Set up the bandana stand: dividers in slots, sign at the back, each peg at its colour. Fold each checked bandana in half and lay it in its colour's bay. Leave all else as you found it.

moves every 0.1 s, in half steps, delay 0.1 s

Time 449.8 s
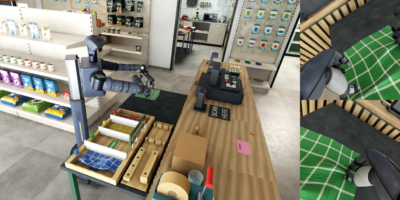C529 R502727684509598516593498463000t515542625i516557626m506544575r491541566l478539560e484670606 L509722726495598483406501533032t515485624i515421625m507457574r490460566l479461559e411679755

Rt500505499i501493499
Rt500504498
Rt501514495i503486495m500500499r500500499l501500499
Rt502523492i504478491m500500497r500500497l501500497
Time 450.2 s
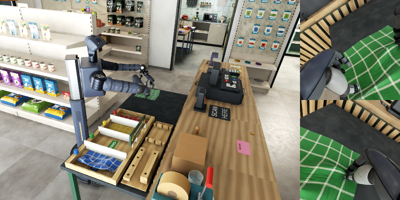C529 R502727684509598517593498463000t515541626i516555627m506544575r491541566l478539560e484670606 L509721726495598483406501533032t515485624i515421625m507457574r490460566l479461559e411679755

Rt502528489i504473488
Rm500500497r499500497
Rm500500497r499500497l500500498
Rm500500497l500500498
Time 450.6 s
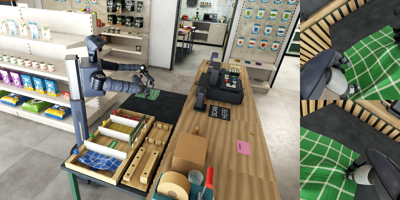C529 R502727684509598517593498463000t515542626i516555627m506544571r490540563l479539557e484670606 L509721726495598483406501533032t515485624i515421625m507457574r490460566l479461559e411679755

Rm500500497r500500497l501501498
Rm500500497r500501497l501501498
Rm500500497l500501498
R500498500m500500497r500501497l500500498 L502498500
